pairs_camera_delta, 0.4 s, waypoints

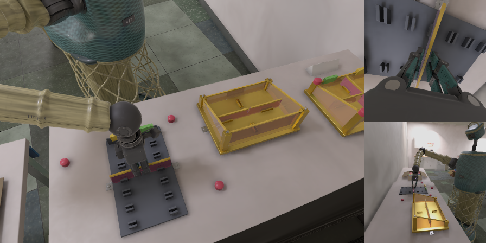R -132 146 736, 4 66 75, 30 71 -64, 19. Base. Camera 736, -1 -58 -82

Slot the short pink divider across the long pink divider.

position x=+0 y=+0 z=-1 rotation rx=+0.0 ry=+0.1 rz=-0.1 grip=-19 | base forward=+0 left=+0 turn_left=+0.0
